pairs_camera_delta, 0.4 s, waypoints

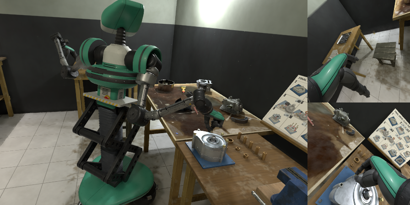R 283 133 950, 0 90 43, 92 -17 36, 0, tips 15 39 123, 18 54 125, 6 45 70, -10 42 62, -21 41 55. L -706 -359 1640, -6 92 39, -50 32 -81, 96, tips 15 12 123, 21 -106 124, 4 -106 125, -13 -107 122, -28 -104 102. Base. Camera 581, 6 -92 -39

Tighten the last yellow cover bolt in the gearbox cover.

R: position x=+0 y=+2 z=+0 rotation rx=+0.0 ry=+0.0 rz=+0.1 grip=+5 thumb thumb_x=+1 thumb_y=-7 thumb_z=+1 index index_x=-2 index_y=+7 index_z=+0 middle middle_x=+0 middle_y=+0 middle_z=+0 ring ring_x=+0 ring_y=+0 ring_z=-1 little little_x=+0 little_y=+0 little_z=+0 | L: position x=+0 y=+0 z=+0 | base forward=+0 left=+0 turn_left=+0.0
